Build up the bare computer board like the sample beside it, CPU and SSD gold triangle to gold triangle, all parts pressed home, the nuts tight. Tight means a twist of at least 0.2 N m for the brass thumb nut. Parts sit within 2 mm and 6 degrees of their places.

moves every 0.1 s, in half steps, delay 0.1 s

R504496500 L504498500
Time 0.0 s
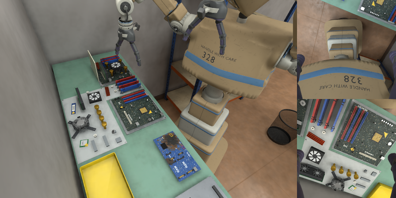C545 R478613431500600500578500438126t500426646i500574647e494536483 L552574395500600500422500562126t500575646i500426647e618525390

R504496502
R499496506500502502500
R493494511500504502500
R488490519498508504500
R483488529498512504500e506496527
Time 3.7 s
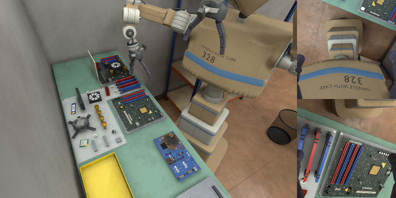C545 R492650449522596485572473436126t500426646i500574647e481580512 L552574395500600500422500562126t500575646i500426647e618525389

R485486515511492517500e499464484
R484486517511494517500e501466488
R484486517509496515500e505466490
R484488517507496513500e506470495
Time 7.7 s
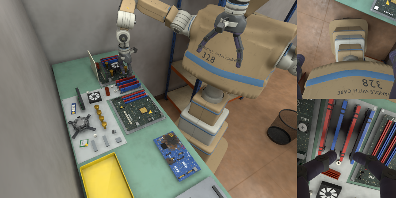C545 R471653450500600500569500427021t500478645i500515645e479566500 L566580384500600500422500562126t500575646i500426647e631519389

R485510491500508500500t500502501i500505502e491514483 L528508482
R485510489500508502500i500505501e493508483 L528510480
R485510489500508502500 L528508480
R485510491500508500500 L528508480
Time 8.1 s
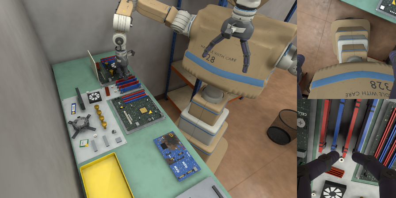C545 R467656448500600500564500423020t500481646i500517646e478567497 L571583380500600500422500562126t500575646i500426647e636518386

R483510490498508500500 L528508482
R483510490500510502500e493514485 L528510482e510500475
R485510491500508502500e493516485 L528508482e509502471
R487510491500508500500 L528508480e508504473
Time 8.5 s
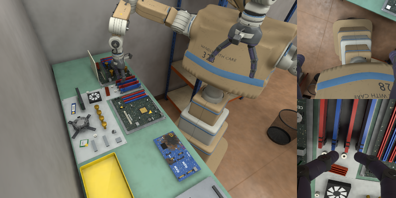C545 R463659446500600500559500419023t500480646i500519647e477569493 L576585376500600500422500562126t500575646i500426647e640517381

R489512491500506500500 L528508482e508504475
R491512493500506502500 L525508484e508504475
R491512493500506502500e495514490 L525508484e508506475
R491512493500506500500e495518490 L525508484e508506477
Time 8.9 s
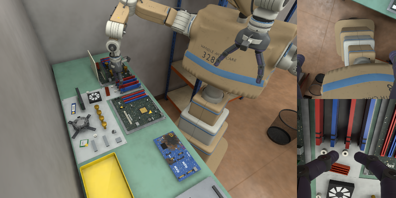C545 R460662444500600501555500416023t500480646i500519647e476570490 L581587372500600500422500562126t500575646i500426647e643518375

R490514495500506500500 L523508484
R489512493498506502500 L523508484
R491512493 L521506486e508506481
R492510495500504500500 L521506488e506508478
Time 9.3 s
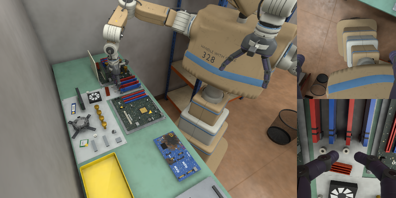C545 R457665442500600500551500414023t500480646i500519647e475573488 L586589368500600500422500562126t500575646i500426647e646519370

R494510495500504500500 L519506488e506506480
R498508498e497516494 L517504489e505506484
R500506500e496518498 L517504491e503506484
R502506502500502500500 L515504493e501506484
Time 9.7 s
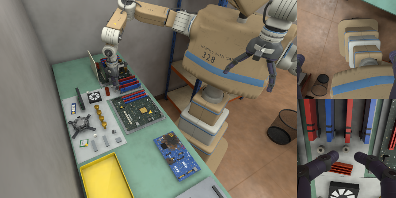C545 R456668441500600500549500413023t500480646i500519647e474575487 L589590366500600500422500562126t500575646i500426647e649520366

R500504498 L513502493e499506486
R500506498 L511502493e499506488
R502506500 L510500495e499506490
R502504500
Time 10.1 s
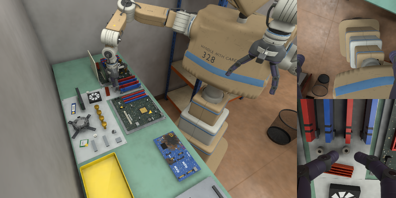C545 R456670441500600500549500413023t500480646i500519647e474577486 L591591364500600500422500562126t500575646i500426647e650522363

R502502500 L506500501
R502500500
R502498500
hold
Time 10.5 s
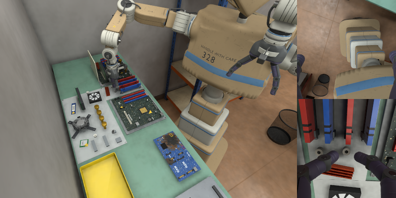C545 R455671441500600500549500413023t500480646i500519647e474578486 L591591364500600500422500562126t500575646i500426647e650522362

hold
hold
L504498500
R504494500 L506496501
R506494501
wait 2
R502498500500502500500 L504498500
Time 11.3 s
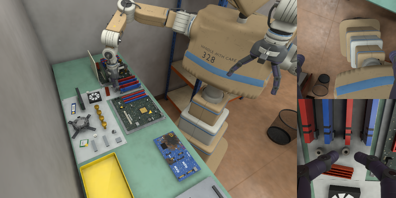C545 R456671441500600500549500413023t500480646i500519647e474577486 L592591364500600500422500562126t500575646i500426647e650522362

R500506500
R500514502500502502500
R502520502
R502518502t500505500i500495500
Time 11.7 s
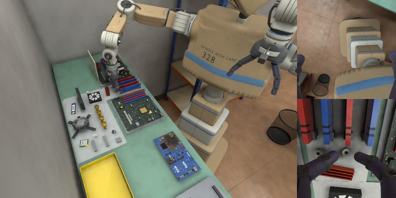C545 R455673441500600500548500412023t500480646i500519647e474578485 L592591364500600500422500562126t500575646i500426647e650522362

R502510500
Rt500506500i500495500
Rt500505500i500495500
Rt500505500i500495500
